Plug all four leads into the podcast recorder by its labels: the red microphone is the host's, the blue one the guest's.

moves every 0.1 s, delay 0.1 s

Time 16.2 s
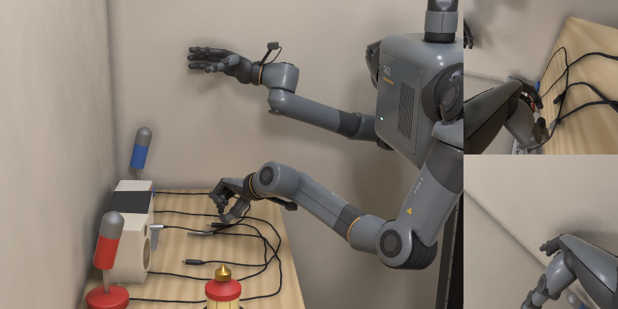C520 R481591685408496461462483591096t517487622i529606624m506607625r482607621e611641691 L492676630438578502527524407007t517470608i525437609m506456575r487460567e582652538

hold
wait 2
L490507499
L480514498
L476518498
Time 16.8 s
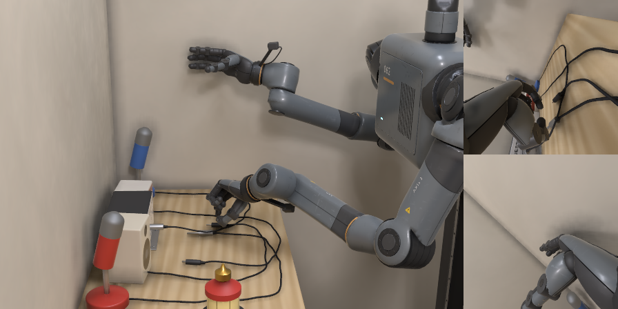C520 R481591685408496461462483591096t517487622i529606624m506607625r482607621e611641691 L489678630438578502527524407007t517470608i525437609m506456575r487460567e581651538

L477519499
L485518499
L495516500
L504511500
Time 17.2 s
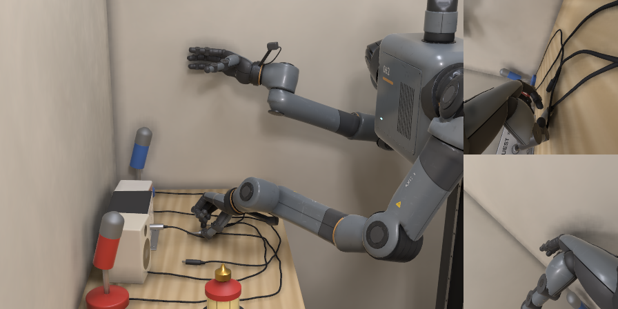C520 R481591685408496461462483591096t517487622i529606624m506607625r482607621e611641691 L481687630438578502526524406007t517470608i525437609m506456575r487460567e577649542

L510506500
L513503500t501501500
L514502501
L514503501
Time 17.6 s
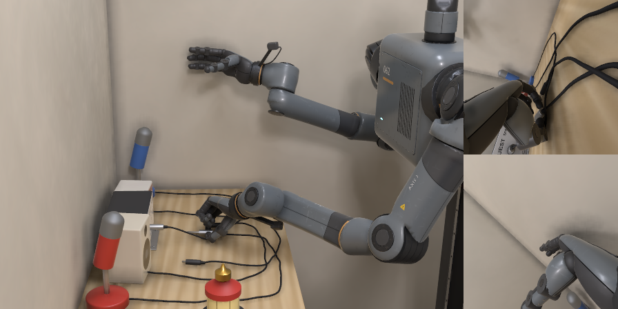C520 R481591685408496461462483591096t517487622i529606624m506607625r482607621e611641691 L485688630437578502526524406007t515470607i525437609m506456575r487460567e580651541

L514503501t503501500
L510503500t505502500
Lt504496500i499505500
Lt504496501
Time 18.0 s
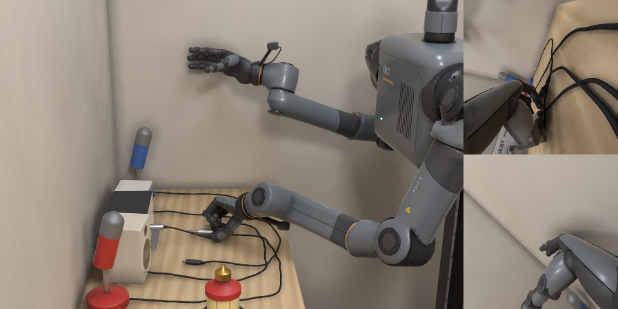C520 R481591685408496461462483591096t517487622i529606624m506607625r482607621e611641691 L487688630437578502526524406006t514469607i525438609m506456575r487460567e582652541

hold
Lt503497500i499505500
Lt503497500
R500500500 Lt503497500i500502500
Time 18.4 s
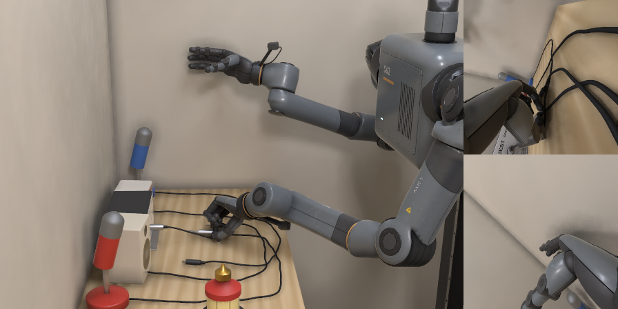C520 R481591685408496461462483591096t517487622i529606624m506607625r482607621e611641691 L488688630437578502526524406000t515465608i525443609m506456575r487460567e583652541

Lt502496500i500499500
Lt502500500i500501500
Lt503498498i500504498m500500498r500500499
Lt503498498m500500497r500500497
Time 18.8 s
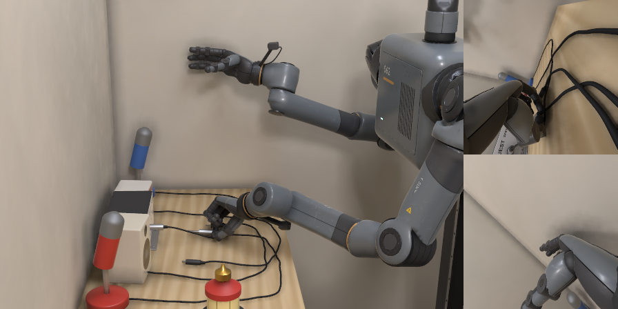C520 R481591684408496461462483591096t517487622i529606624m506607625r482607621e611641691 L488688630437578502526524406000t515464608i525443609m506456575r487460567e583652541

L502501500i500505498
L502497499m500500497r500500497
L502492500m500500497r500500497
L501486500m500500497r500500497
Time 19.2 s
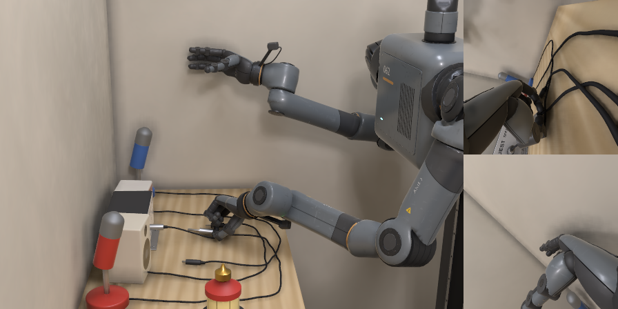C520 R481591685408496461462483591096t517487622i529606624m506607625r482607621e611641691 L488687630438578502526524406000t516465608i525445608m506456571r487460563e583652540

L500487500i500502499m500500497r500500497
Lt501497499m500500497r500499498
L500498500m500500499
Li500502500r500499500
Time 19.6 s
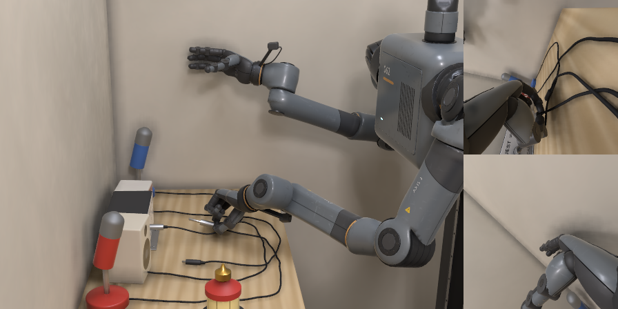C520 R481591685408496461462483591096t517487622i529606624m506607625r482607621e611641691 L488683630438578502527524407000t517465608i525445608m506456567r487459560e582651540

Lm500500501r500500501
hold
hold
L499493498500500499500t502495498i500504498m500500499
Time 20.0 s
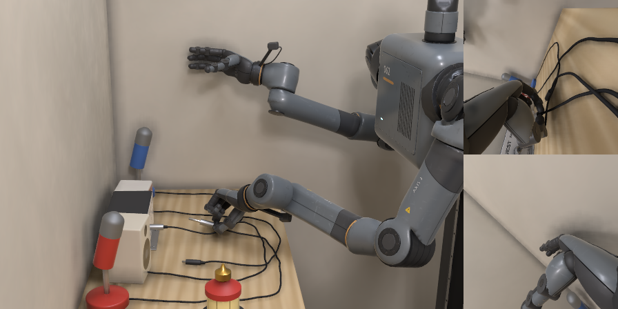C520 R481591685408496461462483591096t517487622i529606624m506607625r482607621e611641691 L489683630438578502527524407000t516465608i525445609m506456568r487459561e582651540

L497483495501499496500t502494498m500500497r500499498
L493476488501499494500i500505497e477489480
L489474480500498492500m500500497r500499497e469483471
L485481472500498491500m500499498
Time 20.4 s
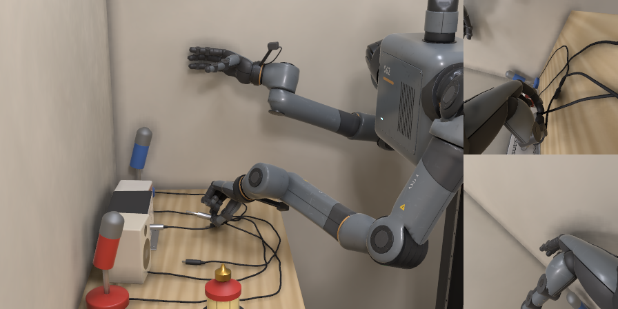C520 R481591685408496461462483591096t517487622i529606624m506607625r482607621e611641691 L486675625444583501530522407000t517464608i525446609m506456565r487458559e574647532

L482491466500498490500r500499498
L480499465500498491500
L479502467500498491500m500500499
L479506475500499493500
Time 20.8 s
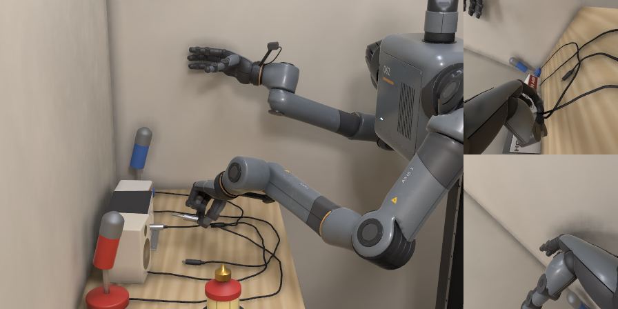C520 R481591685408496461462483591096t517487622i529606624m506607625r482607621e611641691 L478673610456590500536517408000t517464608i525446608m506455564r486457557e566641523

L481510485500499496500
L484513493500499497500
L487512498
L492508500500500499500
